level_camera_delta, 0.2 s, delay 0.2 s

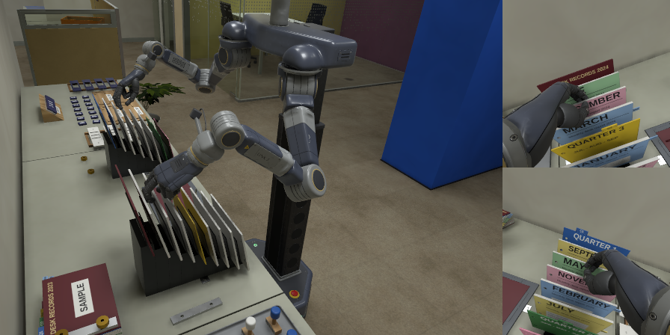R -429 521 1349, 15 93 -34, -90 -1 -43, 9, tips 21 65 111, 21 90 126, 4 87 125, -10 38 58, -21 38 55. L -179 519 767, -21 93 31, 85 2 52, 9, tips 21 -64 111, 21 -90 126, 4 -87 125, -10 -38 58, -21 -37 55. Base. Camera 795, 3 49 87, 100 -6 0

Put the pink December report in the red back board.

R500500500500500500499t500500500i500500500m500501500r500500500l501500500 L502520502500500500501t500500500i500500500m500500500r500500500l501500500 B500500500
